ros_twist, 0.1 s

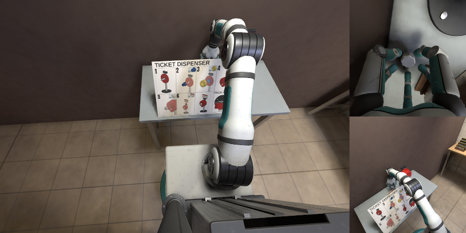R 748 -83 35, 4 3 -100, -81 59 -2, 53, tips 0 -35 147, 33 -10 146, 20 28 146, -20 28 146, -33 -11 147. Base. Camera 8 183 692, 47 -3 -88, -6 -100 0

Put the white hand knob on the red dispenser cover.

twist: {linear: {x: 0.000, y: -0.003, z: -0.039}, angular: {x: 0.00, y: 0.00, z: 0.00}}
gripper: {position: 0.054}
thumb: {thumb_x: 0.000, thumb_y: 0.000, thumb_z: 0.000}
index: {index_x: 0.000, index_y: 0.000, index_z: 0.000}
middle: {middle_x: 0.000, middle_y: 0.000, middle_z: 0.000}
ring: {ring_x: 0.000, ring_y: 0.000, ring_z: 0.000}
little: {little_x: 0.000, little_y: 0.000, little_z: 0.000}
cmd_vel: {linear: {x: 0.000, y: 0.000}, angular: {z: 0.00}}
